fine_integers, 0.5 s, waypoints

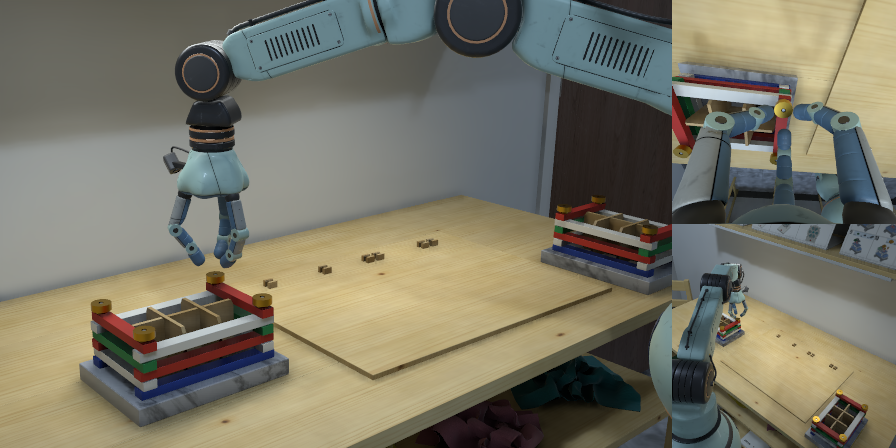R 548 415 137, 0 0 -100, -41 -91 0, 27, tips 0 -22 146, 19 10 145, -18 11 145. Base. Camera -397 1043 514, 71 -64 -28, -67 -75 1
54833,41454,13728,30711,-6551,1,2741,0,-2202,14563,1942,979,14536,-1825,1107,14539,0,0,0

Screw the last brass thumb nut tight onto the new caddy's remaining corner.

54354,40826,14691,30734,-5995,29,2470,0,-1939,14639,1719,1018,14623,-1747,1023,14633,1,1,0
